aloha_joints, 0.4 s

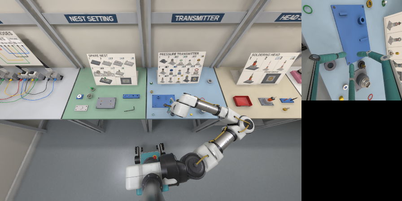R joints 88 69 -69 135 -112 91 -67, 480 -234 935, 50 -5 -87, 55 -75 36, 35, tips 0 -24 199, 21 12 200, -21 12 200. Torso joints 273. Base. Camera 128 -17 1777, 44 -5 -89, -11 -99 -1
[1.530, 1.198, -1.212, 2.362, -1.948, 1.597, -1.171, 0.20, 0.000, -0.024, 0.199, 0.021, 0.012, 0.200, -0.021, 0.012, 0.200, 0.273, 0.000, 0.000, 0.000]

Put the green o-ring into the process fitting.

[1.529, 0.816, -1.267, 2.106, -1.696, 1.725, -1.031, 0.20, 0.000, -0.024, 0.199, 0.020, 0.011, 0.200, -0.020, 0.012, 0.200, 0.273, 0.000, 0.000, 0.000]
